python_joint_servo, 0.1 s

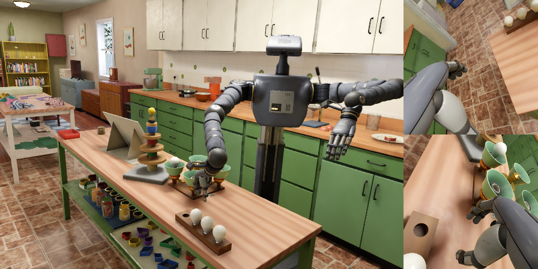R joints 75 23 -98 33 -97 106 -18, 576 -369 104, 0 0 -100, -88 -48 0, 57, tips 15 11 124, 24 83 126, 6 83 126, -10 40 66, -21 40 59. L joints 107 47 -107 104 83 -49 28, 573 142 317, 0 0 -100, -83 56 0, 96, tips 15 22 117, 21 -116 118, 4 -117 119, -12 -117 116, -28 -112 97. Torso joints 747. Base. Camera 1710 -280 663, -96 -8 -26, -9 100 3
right.servo_j([1.301, 0.407, -1.705, 0.576, -1.701, 1.848, -0.316])
right.gripper.move(0.057)
right.move_thumb(0.015, 0.011, 0.124)
right.move_index(0.024, 0.083, 0.126)
right.move_middle(0.006, 0.083, 0.126)
right.move_ring(-0.010, 0.040, 0.066)
right.move_little(-0.021, 0.040, 0.059)
left.servo_j([1.859, 0.818, -1.872, 1.816, 1.448, -0.847, 0.492])
left.gripper.move(0.096)
left.move_thumb(0.015, 0.022, 0.117)
left.move_index(0.021, -0.116, 0.118)
left.move_middle(0.004, -0.117, 0.119)
left.move_ring(-0.012, -0.117, 0.116)
left.move_little(-0.028, -0.112, 0.097)
torso.move(0.747)
base.move(0.000, 0.000, 0.000)

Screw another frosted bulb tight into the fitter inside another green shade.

right.servo_j([1.318, 0.406, -1.745, 0.618, -1.754, 1.814, -0.430])
right.gripper.move(0.058)
right.move_thumb(0.015, 0.010, 0.124)
left.move_thumb(0.016, 0.022, 0.117)
left.move_little(-0.028, -0.113, 0.095)
